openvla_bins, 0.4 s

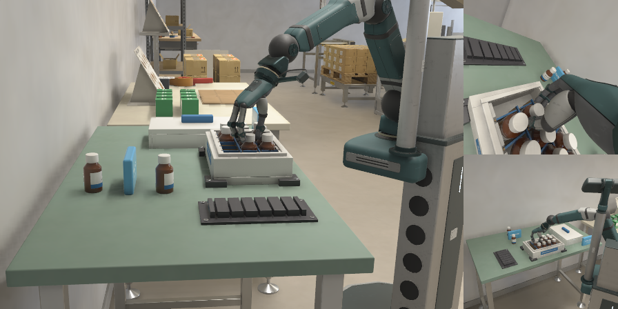R 44 -47 1312, -2 97 24, -81 13 -58, 33, tips 15 22 125, 21 70 126, 4 69 126. Base. Camera 393, 2 -97 -26

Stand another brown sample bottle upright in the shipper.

127 118 127 128 128 128 94 128 128 128 128 129 128 128 131 128 128 128 128
